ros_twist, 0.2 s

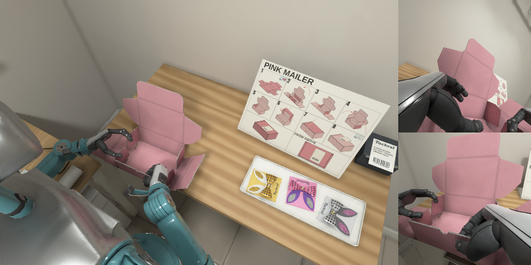R 335 3 66, -7 67 -74, 100 6 -4, 2, tips 16 39 121, 19 56 123, 4 57 124. L 387 143 88, 10 -97 -20, -97 -5 -24, 55, tips 19 -12 124, 21 -82 125, 4 -81 126. Base. Camera 141 -369 873, 46 31 -83, 49 -87 -6

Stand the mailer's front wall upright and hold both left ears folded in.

right_twist: {linear: {x: -0.002, y: -0.007, z: 0.038}, angular: {x: 0.20, y: 0.11, z: 0.24}}
right_gripper: {position: 0.015}
right_thumb: {thumb_x: -0.005, thumb_y: -0.053, thumb_z: 0.005}
right_index: {index_x: -0.001, index_y: 0.042, index_z: 0.005}
right_middle: {middle_x: 0.000, middle_y: 0.041, middle_z: 0.005}
left_twist: {linear: {x: 0.002, y: 0.003, z: 0.000}, angular: {x: -0.02, y: -0.01, z: -0.03}}
left_gripper: {position: 0.057}
left_thumb: {thumb_x: -0.006, thumb_y: 0.000, thumb_z: 0.000}
left_index: {index_x: 0.000, index_y: 0.000, index_z: 0.000}
left_middle: {middle_x: -0.001, middle_y: -0.005, middle_z: -0.005}
cmd_vel: {linear: {x: 0.000, y: 0.000}, angular: {z: 0.00}}
